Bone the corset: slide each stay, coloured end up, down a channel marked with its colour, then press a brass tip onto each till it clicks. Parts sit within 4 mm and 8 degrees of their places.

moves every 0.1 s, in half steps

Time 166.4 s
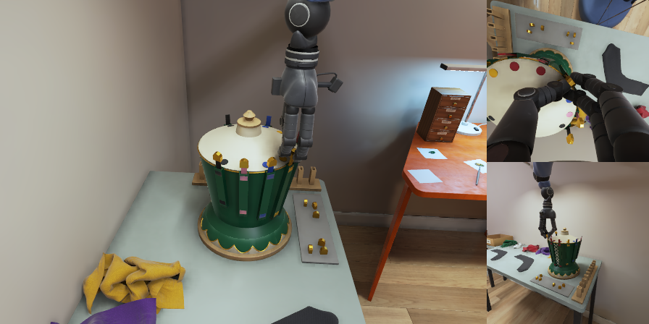C531 R525584400499600498507498400000t500494673i515512679m485498673e605463467

hold
hold
hold
hold
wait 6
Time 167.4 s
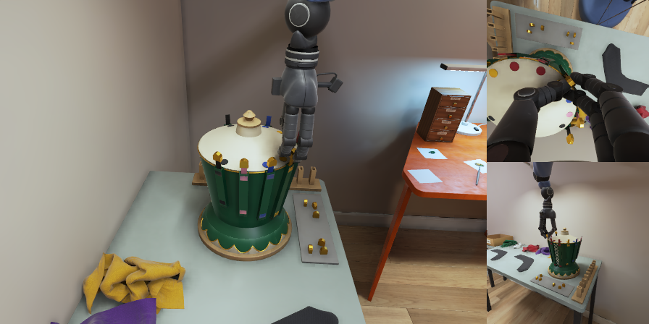C531 R525584400499600498507498400000t500494673i515512679m485498673e605463467

R502500498492496508500
R502500500485490511500t500520490i500470484m500488493
R502500500490476508500t500507497i500489496m500496498
R500500496498464500500t500499500i500501500m500501500
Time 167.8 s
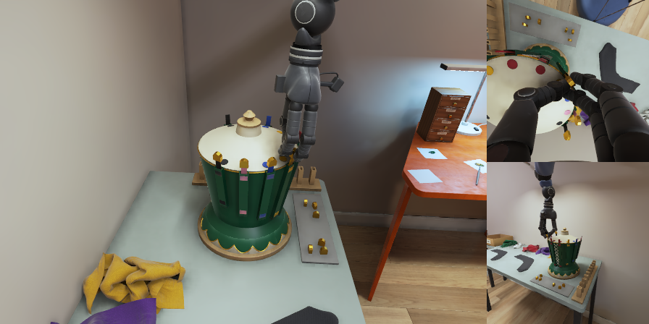C531 R526583400495599491516492402000t500494674i515513679m485498673e610466473

R496500492502470496500t500498500i500502500m500502500
R498496492502482498500t500497500i500502499m500503500
R502482492t500496500i500502499m500505500
R508464494t500493502i500502499m500512503e512478495
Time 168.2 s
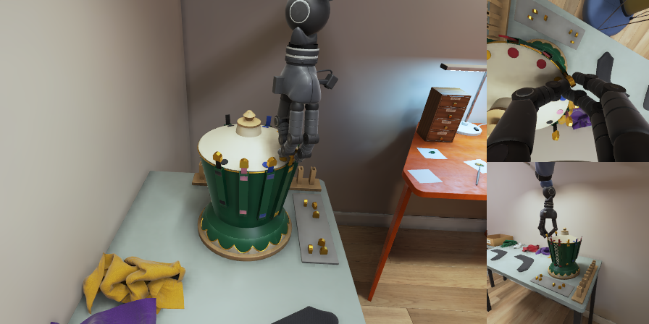C531 R525582399498600492530493405000t500492673i515517679m485499672e609464471

R516452495t500491503m500516505
R526452497t500490503i500500499m500516505
R548472510502504498500m500509503
R567496525502508498500t500497501
